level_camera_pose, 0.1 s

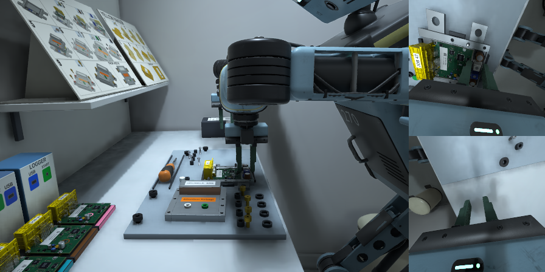R 77 215 1068, 0 100 1, -100 0 5, 28. L 105 272 757, 0 100 0, 100 0 -5, 23. Base. Camera 308, -1 23 97, 100 4 0
R519554517500600501400500505028 L526568439500600500600500495023 B500500500

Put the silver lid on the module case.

L526567439500600500600500495029
